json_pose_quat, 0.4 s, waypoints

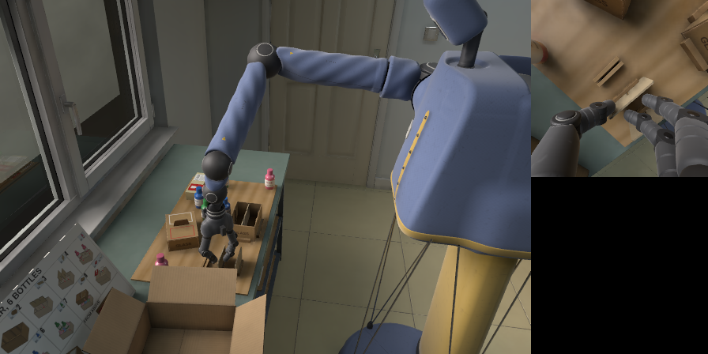R 731 127 79, 0 0 -100, -72 -69 0, 28, tips 0 -18 177, 15 46 178, -15 18 178. Base. Camera 396 1185 1060, 14 -84 -52, -99 -17 1
{"arm": {"position": [0.731, 0.127, 0.079], "rotation": [0.000, 0.920, -0.393, 0.002], "gripper": 0.028, "thumb": [0.000, -0.018, 0.177], "index": [0.015, 0.046, 0.178], "middle": [-0.015, 0.018, 0.178]}, "base": [0.000, 0.000, 0.000]}

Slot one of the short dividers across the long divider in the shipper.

{"arm": {"position": [0.731, 0.127, 0.067], "rotation": [0.000, 0.920, -0.393, 0.003], "index": [0.015, 0.047, 0.178], "middle": [-0.015, 0.019, 0.178]}}
